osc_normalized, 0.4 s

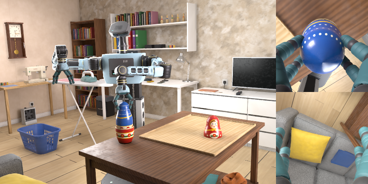R 391 -339 1104, 0 0 -100, 0 100 0, 112, tips 19 -66 131, 19 66 131, -19 66 131, -19 -66 131. L 562 143 975, 21 10 -97, 42 -91 -1, 53, tips 19 35 131, 19 -34 131, -19 -35 131, -19 36 131. Base. Camera 2094 619 1339, -96 -24 -17, -24 97 -3

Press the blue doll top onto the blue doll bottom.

[0.000, 0.000, 0.000, 0.000, 0.000, 0.000, -1.00, 0.000, 0.000, 0.000, 0.000, 0.000, 0.000, 0.000, 0.000, 0.000, 0.000, 0.000, 0.000, 0.005, 0.002, -0.176, 0.000, 0.000, 0.000, 0.32, 0.000, 0.000, 0.000, 0.000, 0.000, 0.000, 0.000, 0.000, 0.000, 0.000, 0.000, 0.000, 0.000, 0.000, 0.000]
